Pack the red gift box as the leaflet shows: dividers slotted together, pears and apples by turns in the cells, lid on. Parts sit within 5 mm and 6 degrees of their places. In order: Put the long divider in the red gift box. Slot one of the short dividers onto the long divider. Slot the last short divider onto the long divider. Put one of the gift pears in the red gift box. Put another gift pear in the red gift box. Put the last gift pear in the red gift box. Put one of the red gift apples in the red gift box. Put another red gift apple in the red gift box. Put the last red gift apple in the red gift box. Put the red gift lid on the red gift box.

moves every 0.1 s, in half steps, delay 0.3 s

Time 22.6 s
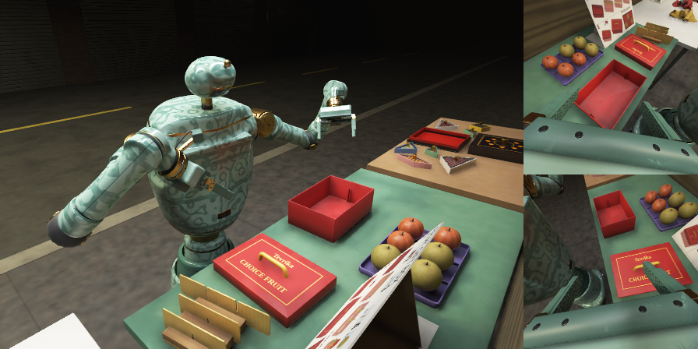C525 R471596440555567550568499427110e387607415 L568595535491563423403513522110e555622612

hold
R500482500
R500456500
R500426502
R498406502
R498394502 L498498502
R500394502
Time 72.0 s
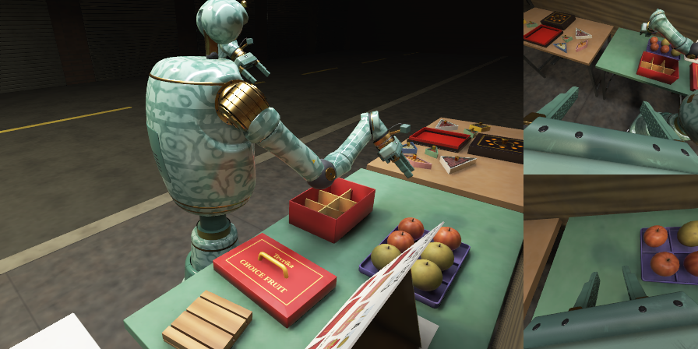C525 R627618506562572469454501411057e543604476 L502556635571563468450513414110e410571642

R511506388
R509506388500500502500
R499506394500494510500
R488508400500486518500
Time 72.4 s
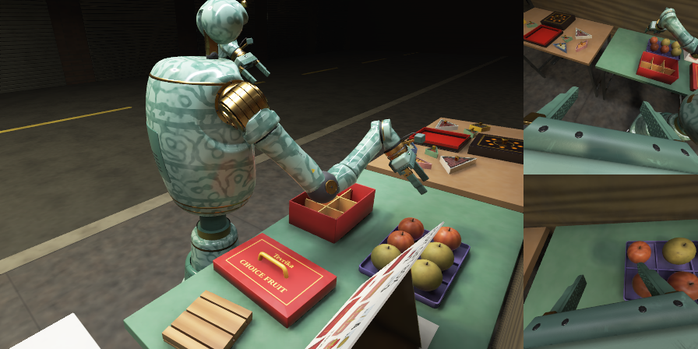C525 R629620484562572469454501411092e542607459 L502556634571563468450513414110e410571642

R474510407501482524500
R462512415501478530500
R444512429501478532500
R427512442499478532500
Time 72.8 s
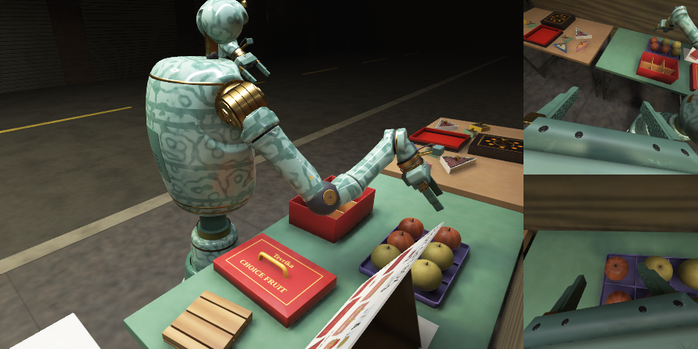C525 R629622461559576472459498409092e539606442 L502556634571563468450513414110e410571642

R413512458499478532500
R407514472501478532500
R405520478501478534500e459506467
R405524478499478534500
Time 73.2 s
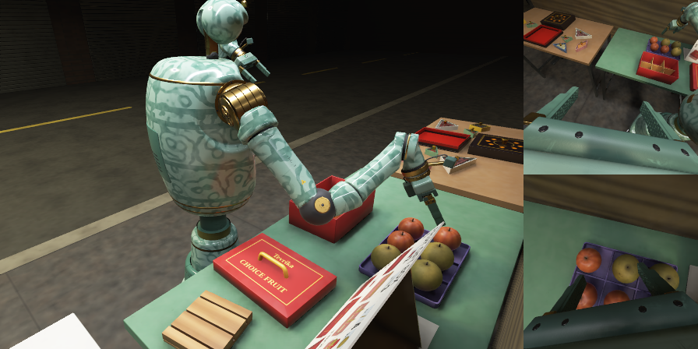C525 R618624446545587481475491403092e533604429 L502556634571563468450513414110e410571642

R408530480499480532500e459478443
R416534480499482530500e461470439
R430532482501486524500e465482459
R450528489502492516500
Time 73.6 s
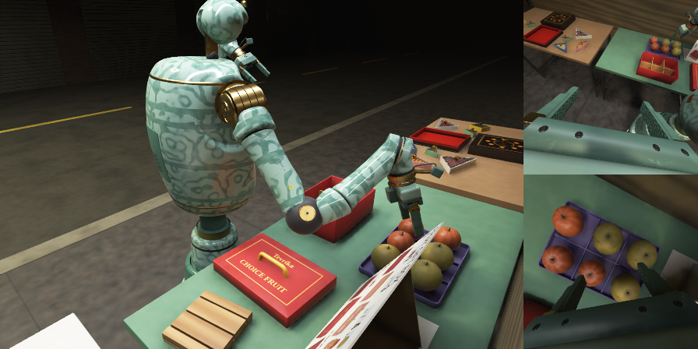C525 R598628440527595487495488401092e524605420 L502556634571563468450513414110e410571642

R474518495
R490508498
hold
hold
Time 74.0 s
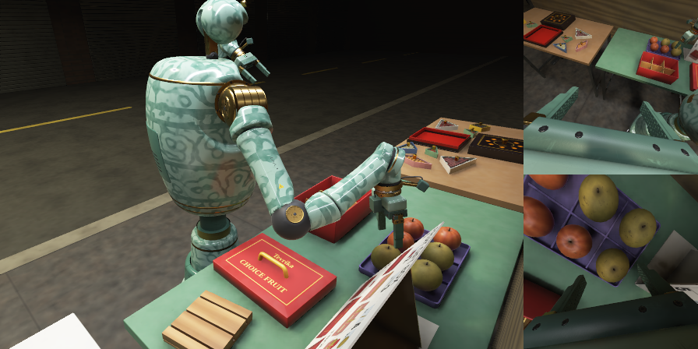C525 R584634436513599490507489401092e516601411 L502556634571563468450513414110e410571642

R504516496
R508534492
R508544490500500502500
R506544492500500502494e491526526
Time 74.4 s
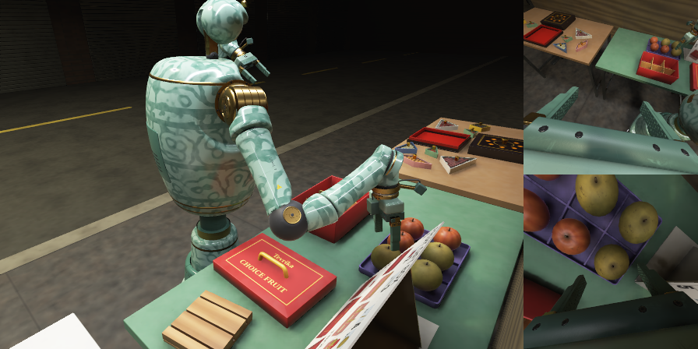C525 R583635436512599490507489401092e515602411 L502556634571563468450513414110e410571642

R504538496e489524524
R502528496500500500494e492516516
R502514498
hold
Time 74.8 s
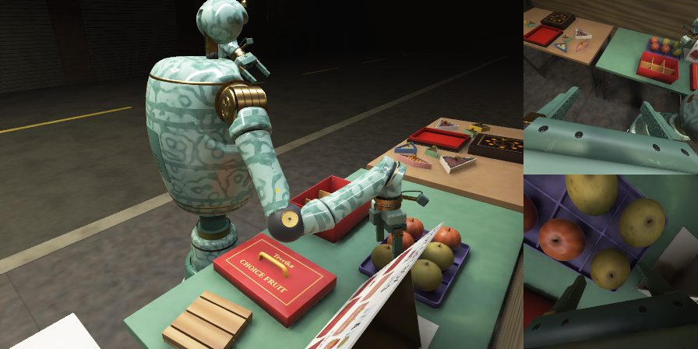C525 R584643434510599490507489401090e513606415 L502556634571563469450513414110e410571642

R500500500
R498498500500500498494
hold
R500500500500500500494
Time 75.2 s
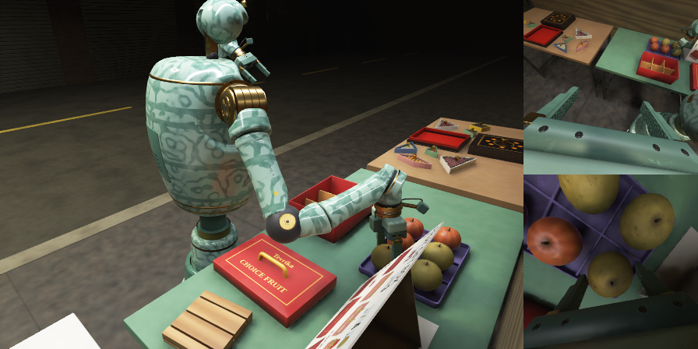C525 R585647434510599490507489401084e513608418 L502556634571563469450513414110e410571642

hold
hold
hold
R500470500500500500494
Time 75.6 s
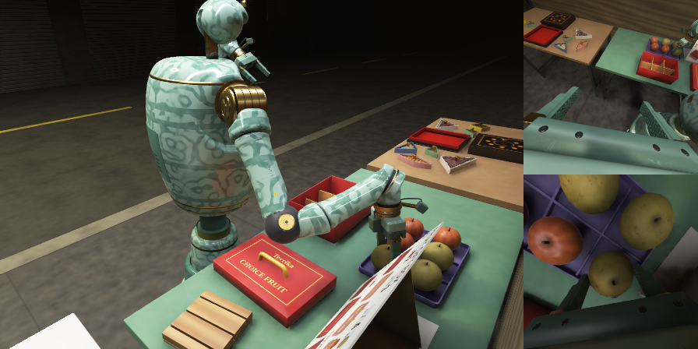C525 R585647434510599490507489401077e512609418 L502556634571563469450513414110e410571642

R500440500
R500412500500500500504
R498398504500500500500e536414433
R495396522500500500504e542396431
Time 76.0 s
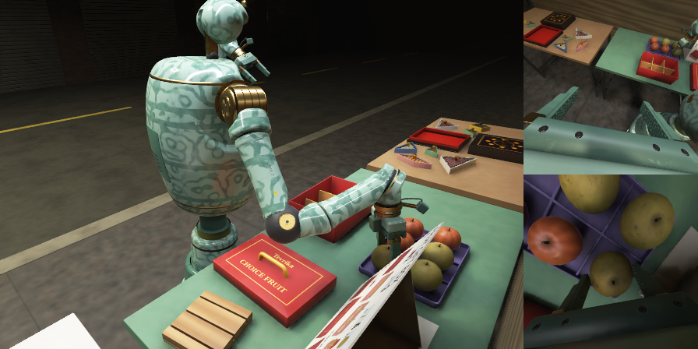C525 R585645434510599490507489401075e513608417 L502556634571563468450513414110e410571642

R489408546
R480440574
R476472593e550460505
R474494603e551490527
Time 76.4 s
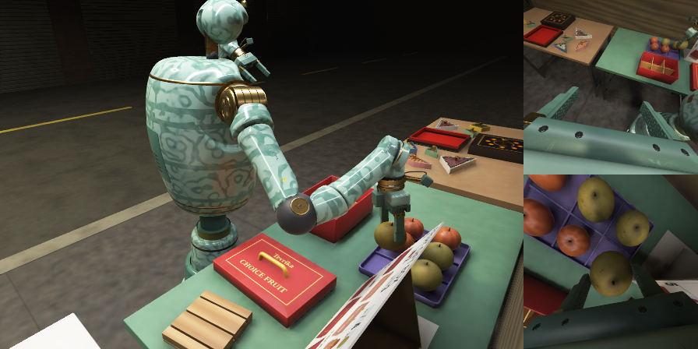C525 R584626436511599490507489401073e520592405 L502556634571563469450513414110e410571642

R473500607e553504541
R473502607e555512553
R473504609e559508559
R473506609e558504565
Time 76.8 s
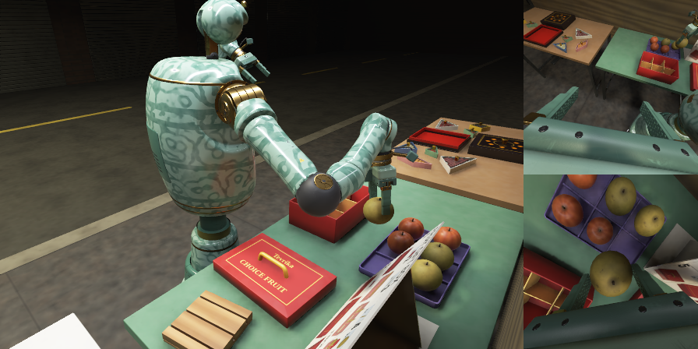C525 R580619454511599489507488401073e531582405 L502556634571563469450513414110e410571643

R473506605e556500569
R476506597500500498500e552498569
R478508588e544496565
R482506572e535494555
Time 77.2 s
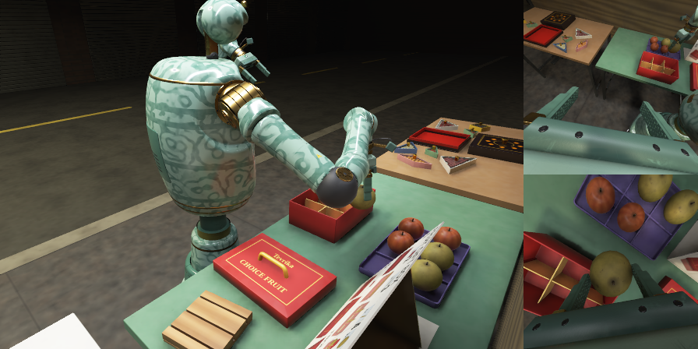C525 R575620476511599489508488401073e542584417 L502556634571563469450513414110e410570642

R487504554e523496543
R493502528e511500524
R496498510e504500508
R498498500
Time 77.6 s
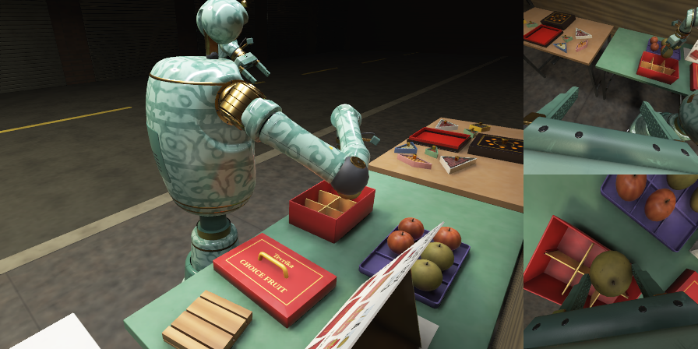C525 R571622495512599489508488401073e552583431 L502556634571563469450513414110e410570642

hold
R500502500
R502516502
R504534502
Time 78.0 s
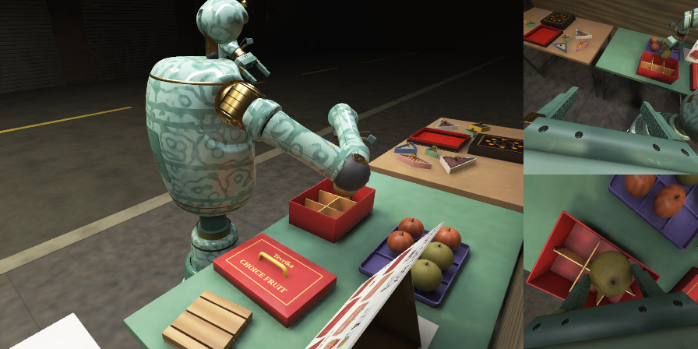C525 R570622499512599489508488401073e553583434 L502556634571563468450513414110e410571642

R502554502
R500566500
R500572498
R500568498e464550503
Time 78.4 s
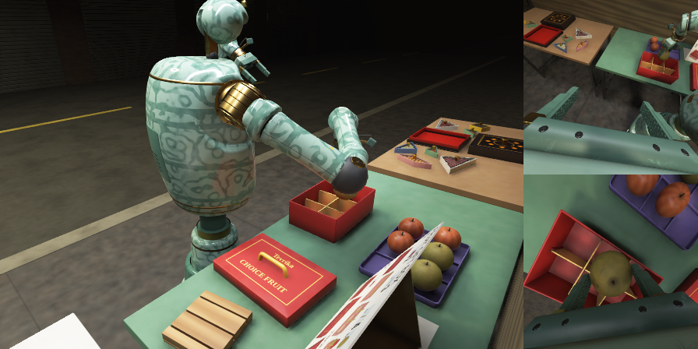C525 R570626499512599489508488401073e552586434 L502556634571563469450513414110e410571642

R500554498
R500538500
R500518500
R498504500
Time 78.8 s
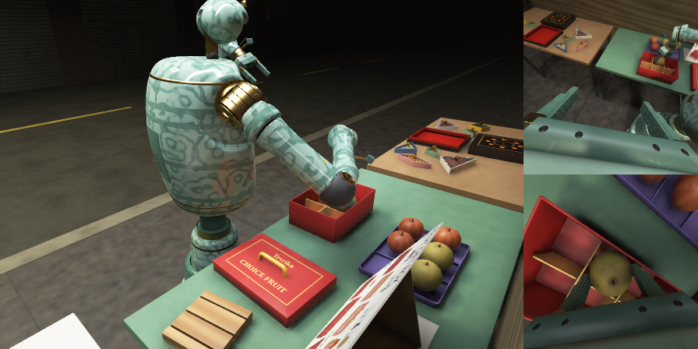C525 R570641499511599489507488401073e545596435 L502556634571563469450513414110e410571642

hold
hold
R500500500500500500510
R500500500500500500503
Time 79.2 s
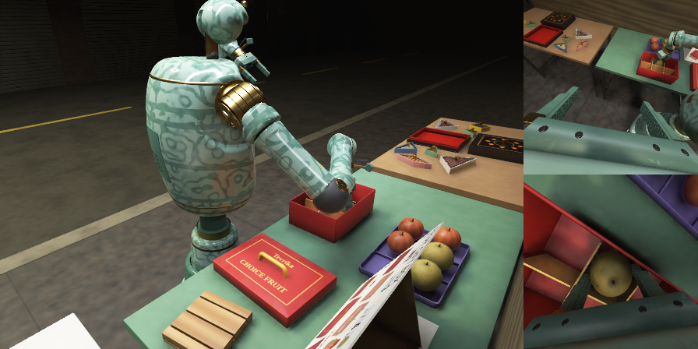C525 R570646499512599489507488401073e543599436 L502556634571563469450513414110e410571642

R498496498
R498474498
R500446500
R502420498
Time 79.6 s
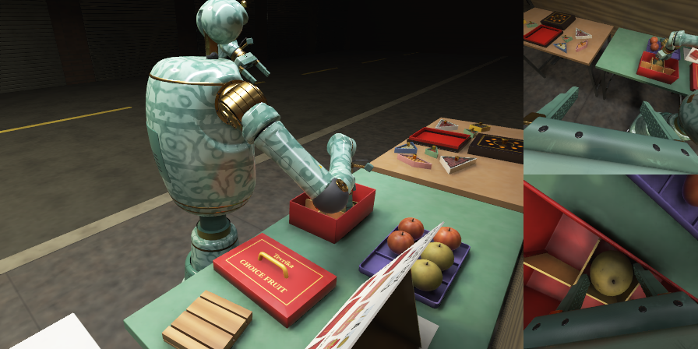C525 R570646499512599489507489401076e543599436 L502556634571563468450513414110e410571642

R504408488500500502500
R515416462502500506500
R526438435502502508515e499452446
R536468413504502510500
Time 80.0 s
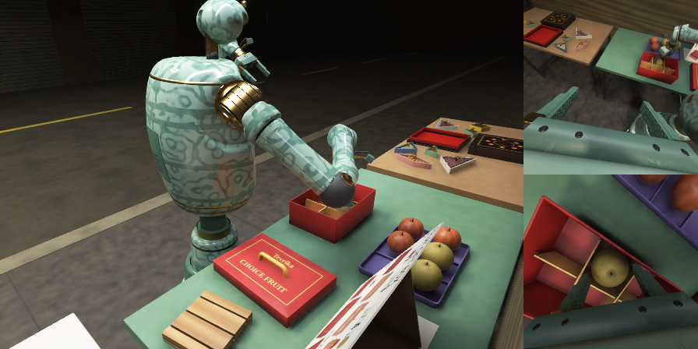C525 R571636499512599490508489401076e547593435 L502556634571563468450513414110e410571642

R540494405504502510500
R540504403502502510500
R540504403502502510500
R542504403504502510500e469484453
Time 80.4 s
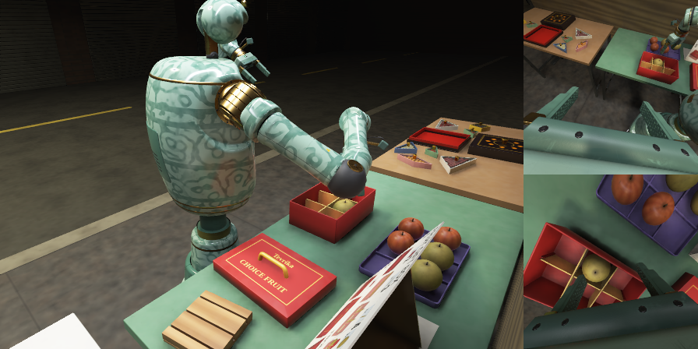C525 R576623487507599491507491401091e548583424 L502556634571563468450513414110e410571642

R542506401504502508500e471488461
R540506401502502508500e477486469
R540506403502502508500
R540508403502502510500
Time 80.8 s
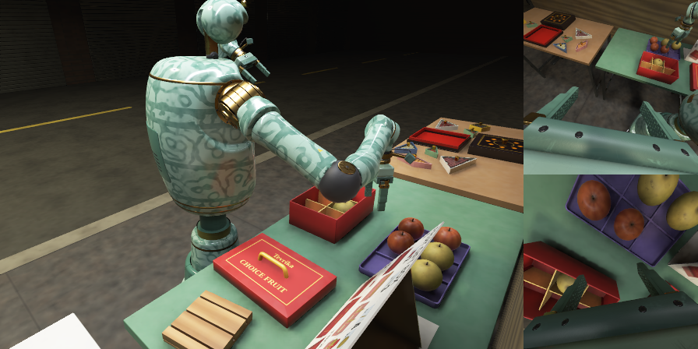C525 R584624466499600494507494400091e541579412 L502556634571563468450513414110e410571642

R542510403502502510500
R542516405502500508500
R540520407502500508500
R536524415502502508500
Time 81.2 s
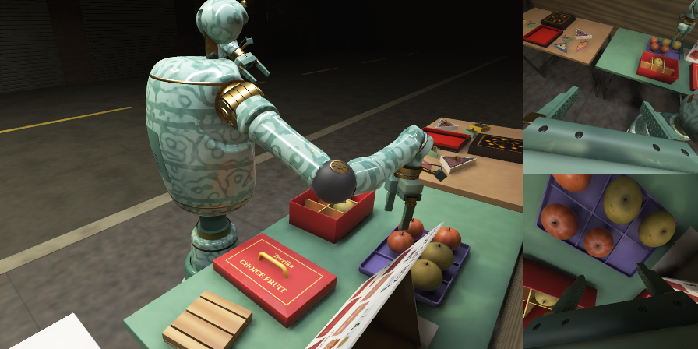C525 R593626445492600496506497400091e537576407 L502556634571563468450513414110e410571642

R532528427502502506500
R523530445
R517524460498500500500
R511514478498500500500
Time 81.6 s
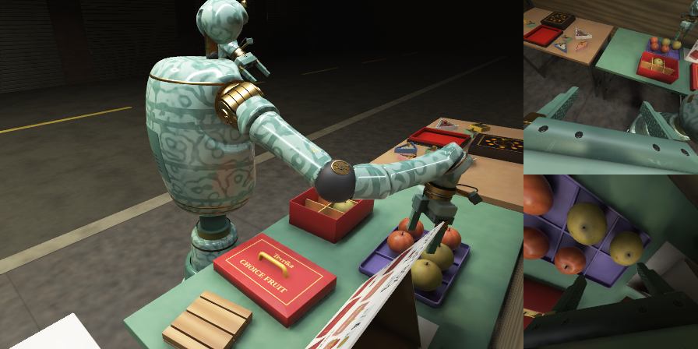C525 R602630426484599499505500400091e539577410 L502556634571563468450513414110e410571642

hold
hold
hold
R496516502
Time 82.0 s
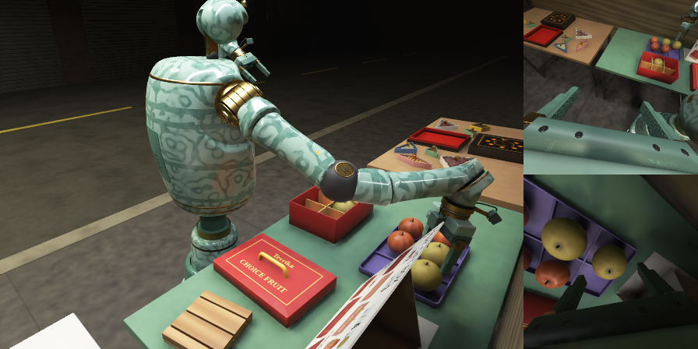C525 R605635417482598500504501400091e543579414 L502556634571563469450513414110e410571642

R494534502
R492544504498500500500
R494542504498500500494
R494536504
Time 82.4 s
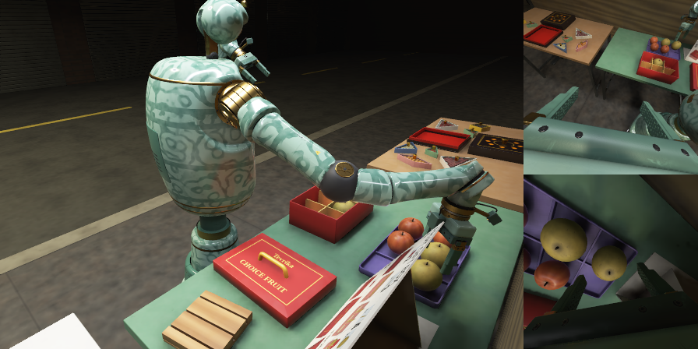C525 R605637417483598500505500400091e542580414 L502556634571563468450513414110e410571642

R494528502
R496516500
hold
R500498500500498500500
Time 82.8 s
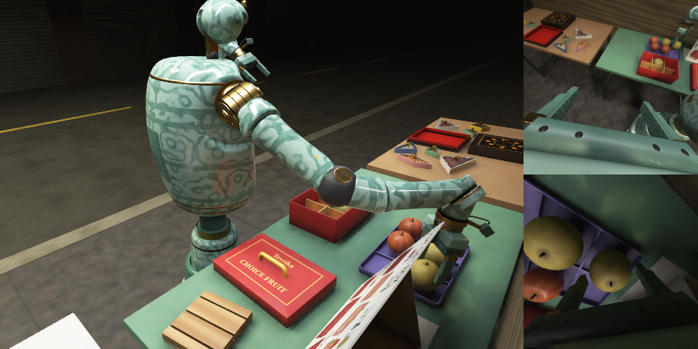C525 R604645418482598499505500400085e542583416 L502556634571563468450513414110e410571642

R500498500500498500494
hold
R500500500500500500494
hold
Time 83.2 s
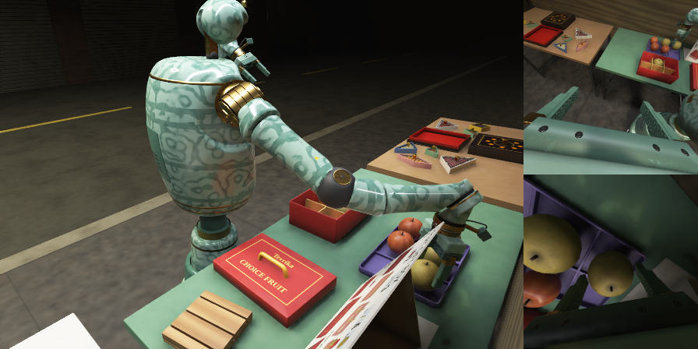C525 R603648418482598499505500400085e541584416 L502556634571563469450513414110e410571642

hold
R500498500500500500494
hold
R500498500500500500504
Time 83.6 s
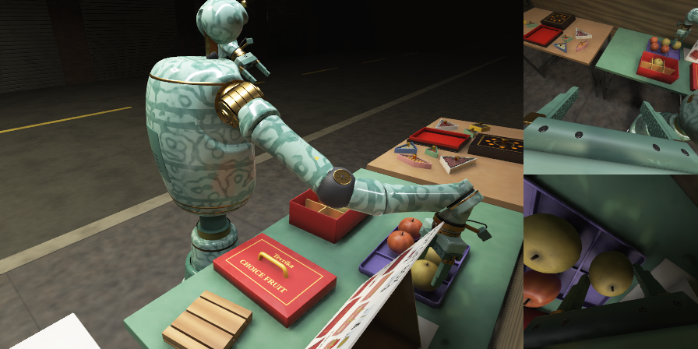C525 R603648418482598499505500400076e541584416 L502556634571563469450513414110e410571642

hold
R498492500500500500504
R498468500
R500440500
R500414502
R496398504
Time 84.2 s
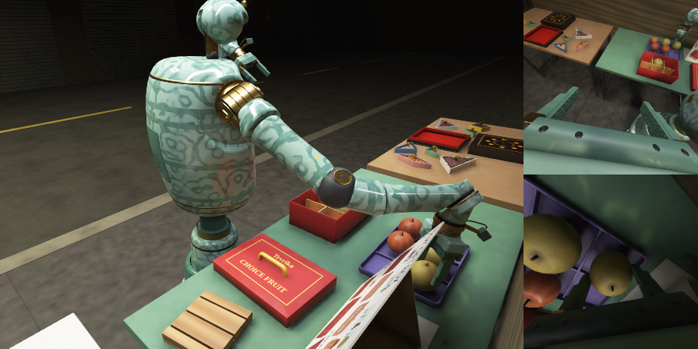C525 R603647418482598499505500400074e541584416 L502556634571563469450513414110e410571642

R486394516
R471404533
R455436557
R438470577
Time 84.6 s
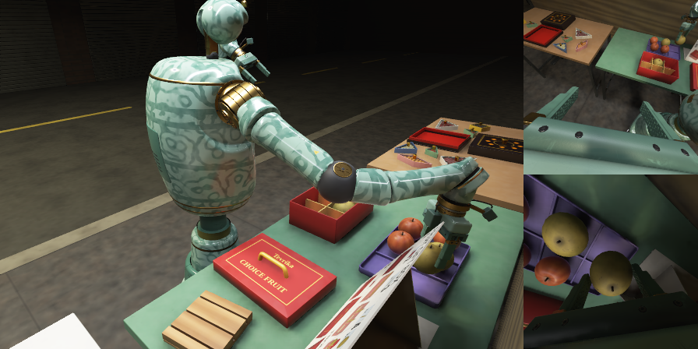C525 R603632418483598498506499400073e541577411 L502556634571563469450513414110e410571642

R428492586502502502500
R428498588e482490484
R428502590
R428502590
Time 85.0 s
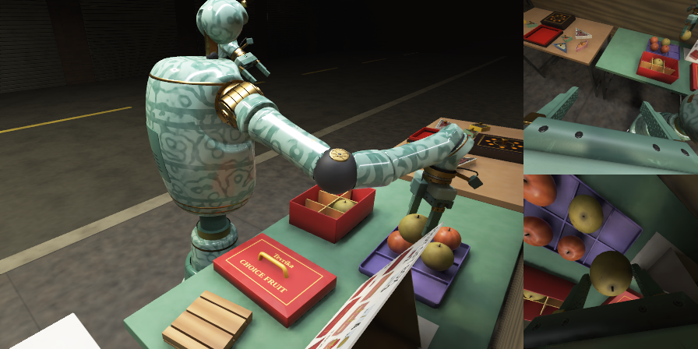C525 R595618429483599498506499400073e537568404 L502556634571563469450513414110e410571642

R428502588
R428502588
R428504588
R428504588
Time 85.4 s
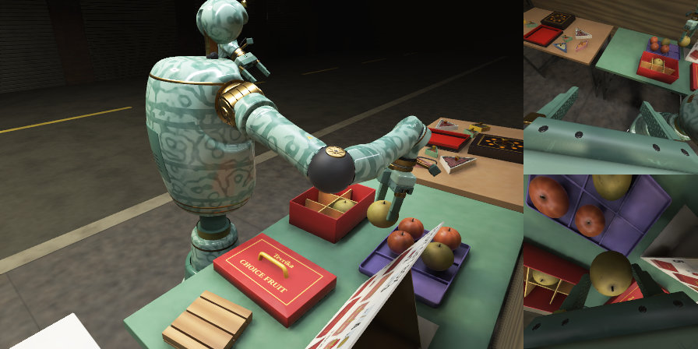C525 R580618447483599498505499400073e534567401 L502556634571563469450513414110e410571642

R428504590
R428504590
R428506588
R428506586
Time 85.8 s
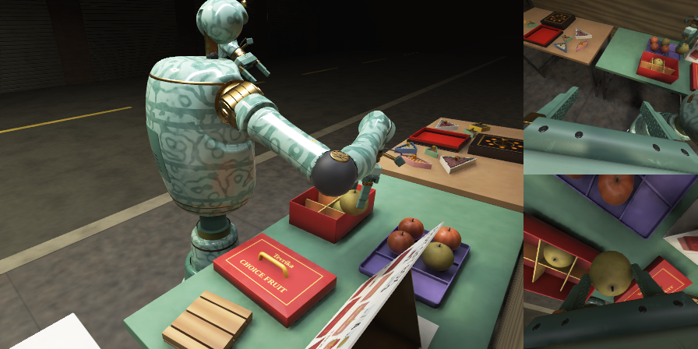C525 R565619465484599498505499400073e537571405 L502556634571563469450513414110e410571642

R434506580e533542563
R440506573
R453504559
R465502541
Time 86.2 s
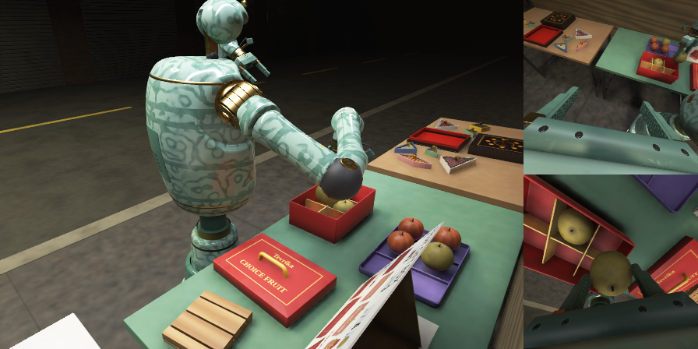C525 R550621484484599498505499400073e543578415 L502556634571563469450513414110e410570642

R481500522
R494498508
hold
hold
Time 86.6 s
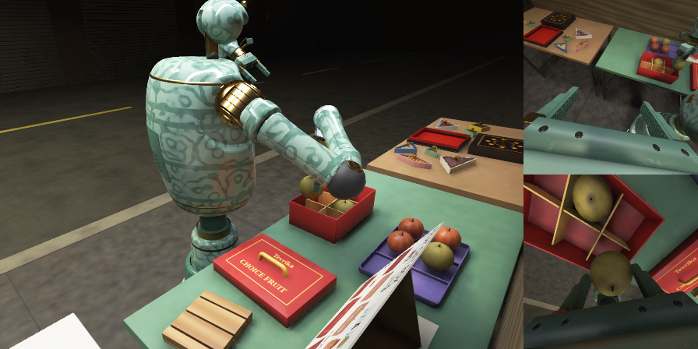C525 R540622496484599499505499400073e549584426 L502556634571563469450513414110e410571642

R500518498500500502500
R500540496
R500558496
R500568498e460550497
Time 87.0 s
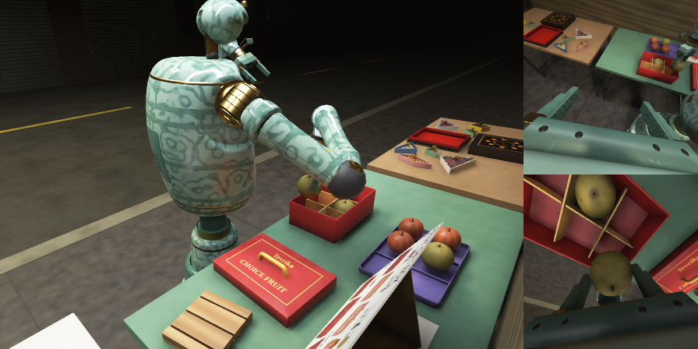C525 R540622497483599499505500400073e549585427 L502556634571563469450513414110e410571642

R496572498e454554499
R494568498
R496554498
R498538498
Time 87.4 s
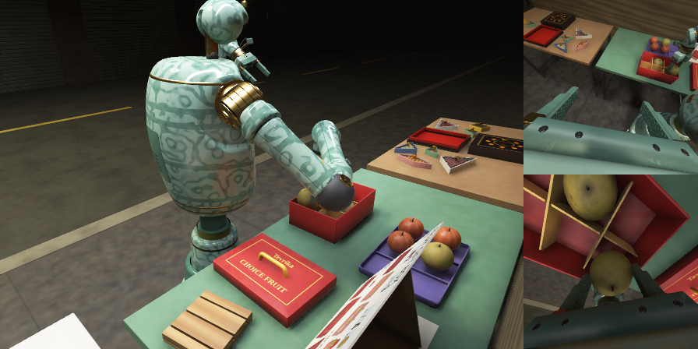C525 R540636497482598499505500400073e543593426 L502556634571563468450513414110e410571642

R500518498
R500506500
hold
hold
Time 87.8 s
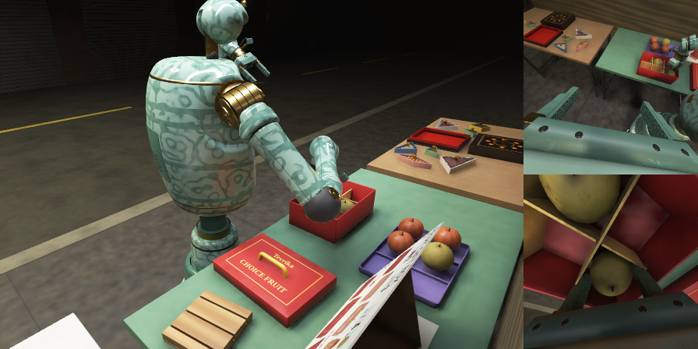C525 R539646497482598499505500400073e536600426 L502556634571563468450513414110e410571642

R500498500500500498510
R500498500500500498503
R500494498
R498472498
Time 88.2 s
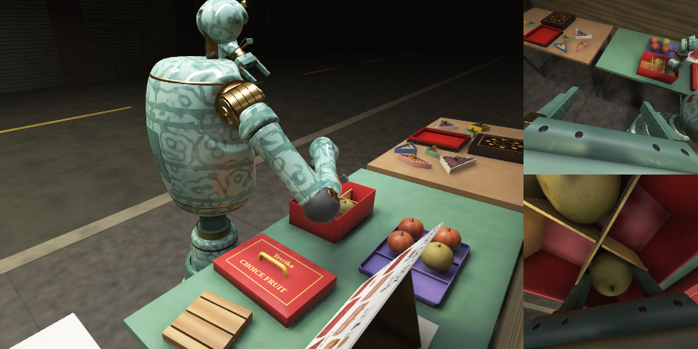C525 R539647497482598499504500400075e535601426 L502556634571563468450513414110e410571642

R500442500
R504416498500500502500
R510404492500504502500
R529418475500516502500e529438475
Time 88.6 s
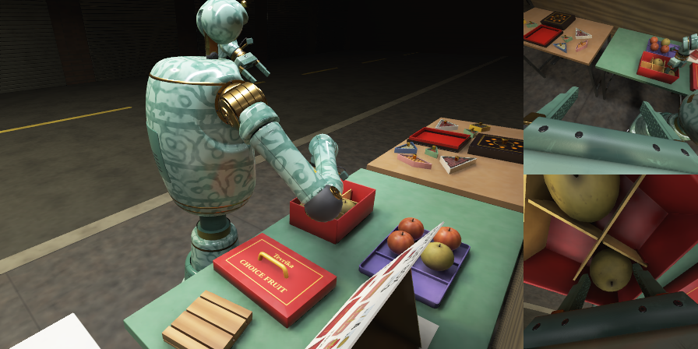C525 R539643497483599499504500400076e536599426 L502556634571563468450513414110e410571642

R549442459500528502515e505448458
R561472449500534502500e487460452
R567492448500538500500e479470453
R567502448500540500500
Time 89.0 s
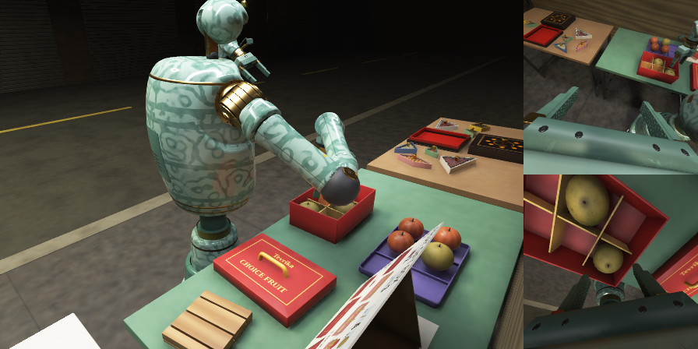C525 R543625493483599501497500400076e545587423 L502556634571563468450513414110e410571642

R567502450500538500500
R567502450500538498500
R567504448500538498500
R567504448500538500500
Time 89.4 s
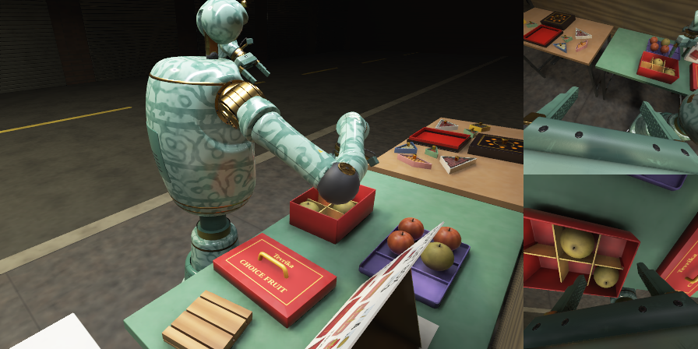C525 R557624482483598506469500405091e541580413 L502556634571563468450513414110e410571642

R567502448500538500500
R567502448498540498500
R565502448498540498500
R567502448500538498500e498500498
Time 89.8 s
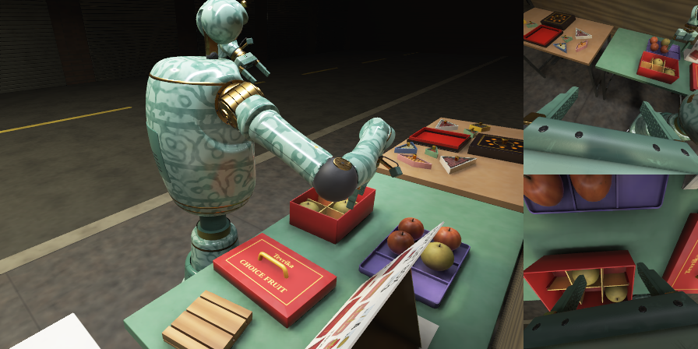C525 R572625472485598510444500417091e538575407 L502556634571563468450513414110e410571642

R567504450500538498500
R565506450500538498500
R567504448500538498500
R567506448500538500500
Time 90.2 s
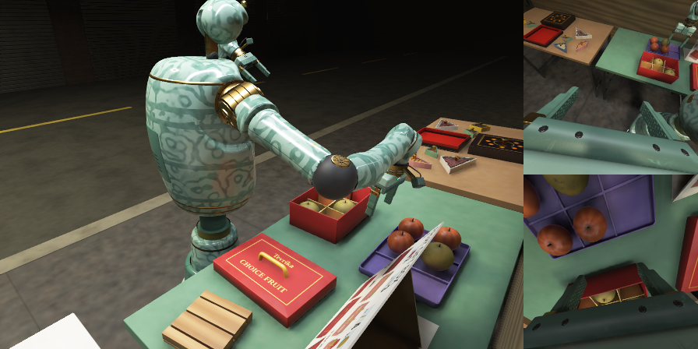C525 R586625461489598514423500436091e537573406 L502556634571563468450513414110e410571642

R567510450498538500500
R567514450498540498500
R565518450500540498500
R563522449500538498500
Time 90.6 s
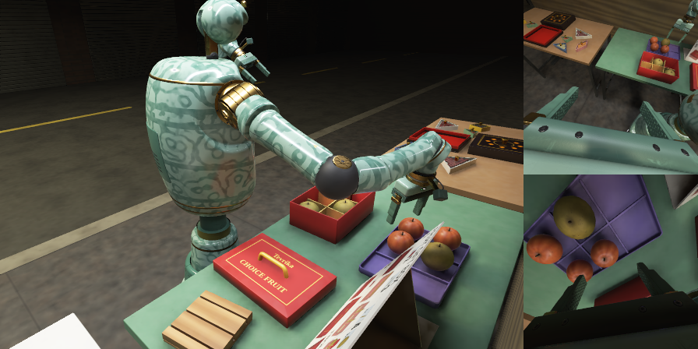C525 R600627450492598516408499460091e539574408 L502556634571563469450513414110e410571642

R561526453498534498500
R551528461498522498500
R537526473498512498500
R520516486
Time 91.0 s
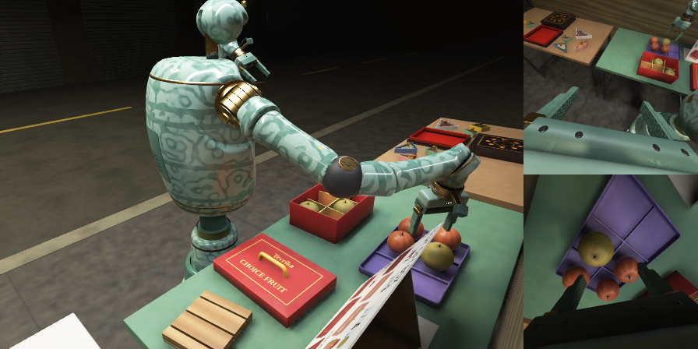C525 R614631439497598518401499487091e544576413 L502556634571563469450513414110e410571642

hold
hold
hold
R498526504500498500500
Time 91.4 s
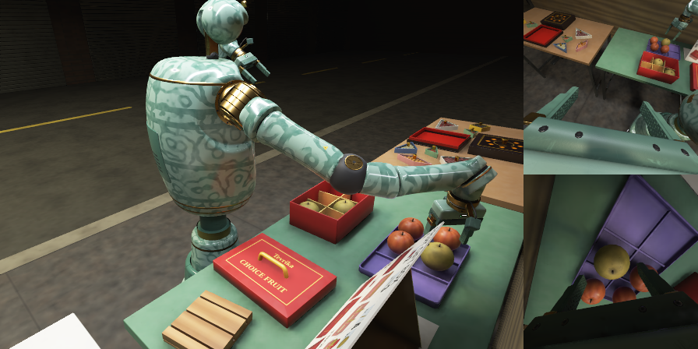C525 R620636434499598517400499496091e549578421 L502556634571563469450513414110e410571642

R496552506500496502494
R496558506
R498546504500498502500
R498526504
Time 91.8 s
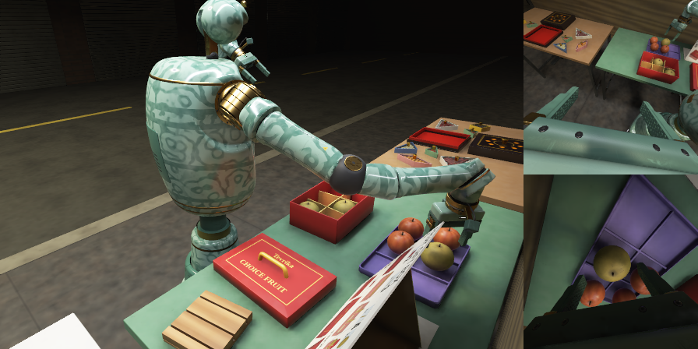C525 R620639434499599517400500495091e549579421 L502556634571563469450513414110e410571642

hold
hold
hold
hold
